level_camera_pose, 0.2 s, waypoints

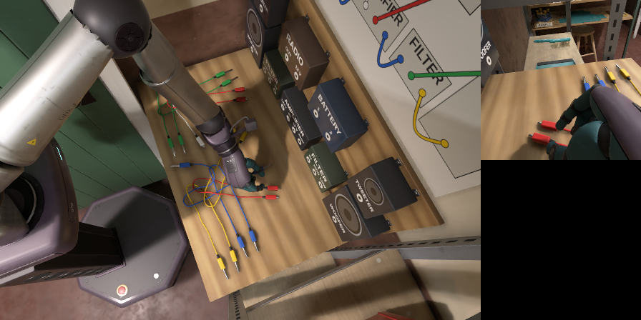R 90 831 208, 64 77 -2, -3 0 -100, 8, tips 15 31 124, 15 64 125, 6 43 74, -10 40 66, -21 39 59. Base. Camera 892, 4 95 30, 100 -4 0
R523708302564577498497500400008t500500500i500500500m500500500r500500500l500500500 B500500500

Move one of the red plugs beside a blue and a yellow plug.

R529714300564577499498500400009t500498500r500500501
